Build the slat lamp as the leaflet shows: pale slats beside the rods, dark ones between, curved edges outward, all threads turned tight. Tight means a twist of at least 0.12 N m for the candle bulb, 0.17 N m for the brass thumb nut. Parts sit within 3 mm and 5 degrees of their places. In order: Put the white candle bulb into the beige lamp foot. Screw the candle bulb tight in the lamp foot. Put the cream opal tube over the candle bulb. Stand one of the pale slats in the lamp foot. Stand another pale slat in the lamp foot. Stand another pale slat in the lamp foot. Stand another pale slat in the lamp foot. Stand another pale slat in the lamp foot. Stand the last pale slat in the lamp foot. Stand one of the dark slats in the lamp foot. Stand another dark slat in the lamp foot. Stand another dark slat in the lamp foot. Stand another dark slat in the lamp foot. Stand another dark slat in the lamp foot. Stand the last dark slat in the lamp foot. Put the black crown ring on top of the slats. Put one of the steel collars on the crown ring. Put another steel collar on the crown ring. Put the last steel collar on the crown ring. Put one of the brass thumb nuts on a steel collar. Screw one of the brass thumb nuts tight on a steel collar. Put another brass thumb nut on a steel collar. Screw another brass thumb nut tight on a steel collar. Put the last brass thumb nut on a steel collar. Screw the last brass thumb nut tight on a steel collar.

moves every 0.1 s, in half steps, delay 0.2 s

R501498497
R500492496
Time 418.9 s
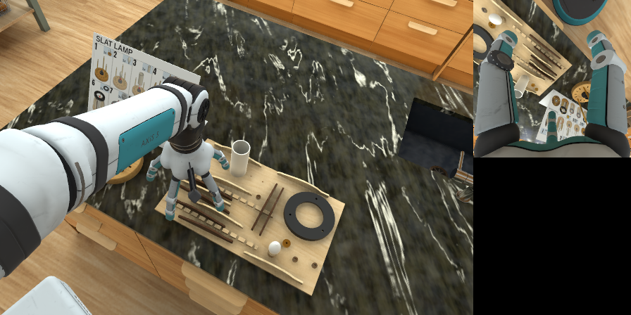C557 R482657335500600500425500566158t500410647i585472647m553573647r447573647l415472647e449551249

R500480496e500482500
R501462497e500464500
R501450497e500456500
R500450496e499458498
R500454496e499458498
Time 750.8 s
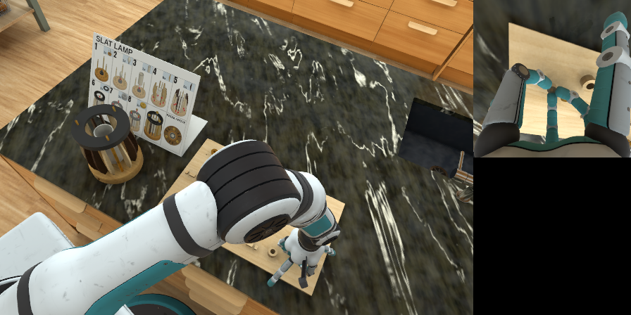C557 R557731316501600500458500591012t500486632i604466637m508511633r492511633l396466637e506584291

R499496498
Ri497501502l502501501
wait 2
R480468510
R464436522
R451414531
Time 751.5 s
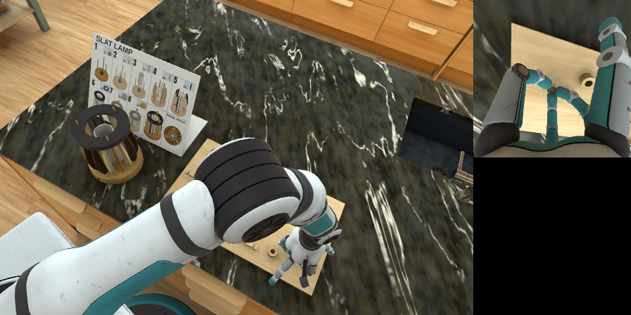C557 R557729316500600500458500591012t500486632i600468639m508511633r492511633l400468639e504580291

R444406535498498501500
R442400536498492501500
R440402537500486500500
R432412543501480502500
R422426550501476502500
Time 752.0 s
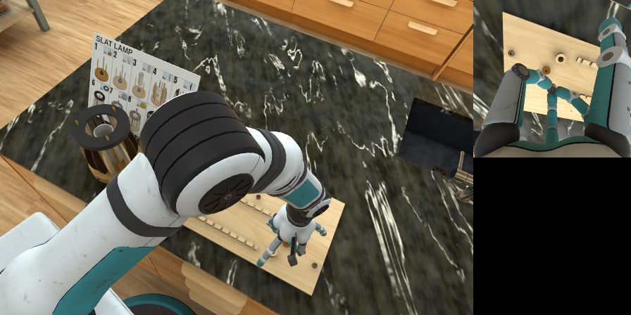C557 R545708324501600500456501590012t500486632i600468639m508511633r492511633l400468639e491564292

R412446557501474502500
R405464561499472503500
R404476562499470503500
R403480565501470502500
R402482563501468502500
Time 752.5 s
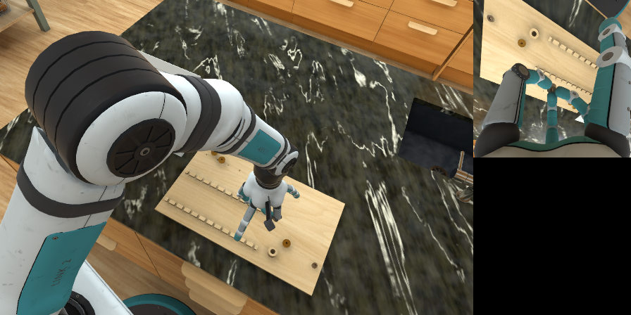C557 R523690339501600500437500578012t500486632i600468639m508511633r492511633l400468639e473551293

R402482563501466502500
R402484563501466502500
R402484563501466502500
R402482563501464502500
R402482563501464502500
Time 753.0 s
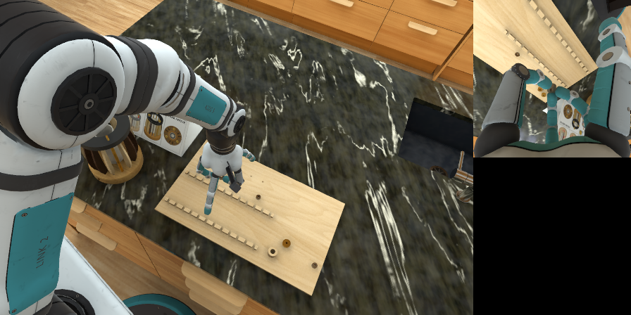C557 R494685358500600500415500553012t500486632i600468639m508511633r492511633l400468639e457548299

R402482563501464502500
R402482563501466502500
R403484565501466502500
R402484563501466502500
R404482562502468504500
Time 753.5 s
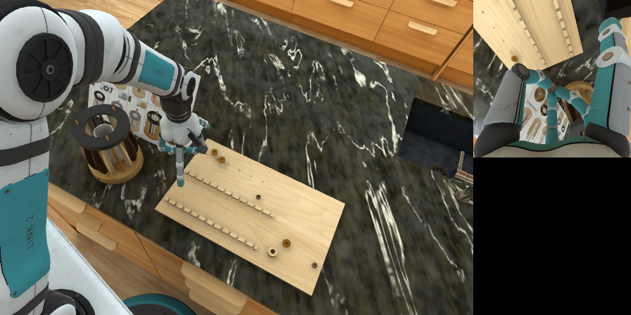C557 R470681375500600500403500525012t500486632i600468639m508511633r492511633l400468639e448548304

R404482562502470504500
R402484563501472502500
R402482563501474502500
R406484558501478502500
R415486554501482502500
